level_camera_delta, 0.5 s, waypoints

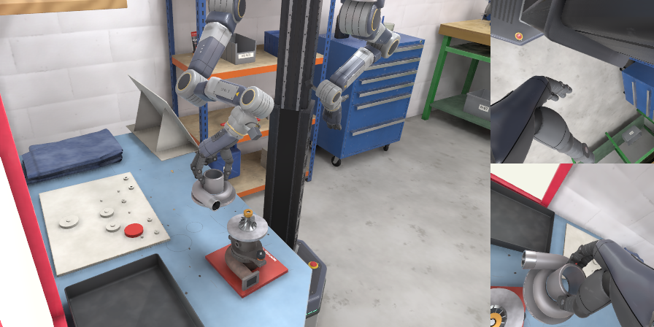R -69 584 925, -2 100 0, -98 -2 -22, 47, tips 15 15 124, 24 77 125, 5 78 125, -10 43 56, -22 42 51. L 393 601 1474, 65 14 74, 28 -96 -7, 96, tips 15 12 123, 21 -106 124, 4 -106 125, -13 -107 122, -28 -104 102. Base. Camera 869, 2 50 86, 100 -3 0

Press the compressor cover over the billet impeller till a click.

R555498491500513500485t503540487i498479495m500479494r500500500l500500500 L501500500500500500500 B500500500
